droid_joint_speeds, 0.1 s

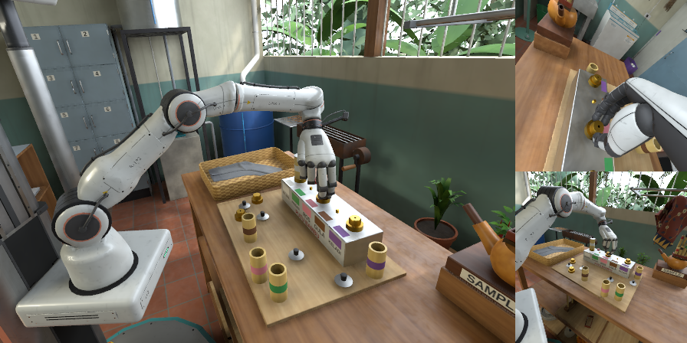R joints -29 47 53 -74 121 81, 693 208 133, 2 0 -100, -3 -100 0, 21, tips 15 45 176, 35 85 178, 9 88 177, -14 61 79, -31 60 72. Torso joints 434. Base. Camera 518 -566 568, -3 91 -42, 100 0 -7

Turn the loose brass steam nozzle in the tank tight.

[0.03, 0.33, -0.55, -0.37, 0.73, -0.24, 0.96, 0.013, 0.003, -0.001, -0.002, -0.014, -0.003, 0.000, 0.000, 0.000, 0.000, 0.000, 0.000, 0.000, 0.000, 0.000, -0.001, 0.000, 0.000, 0.00]
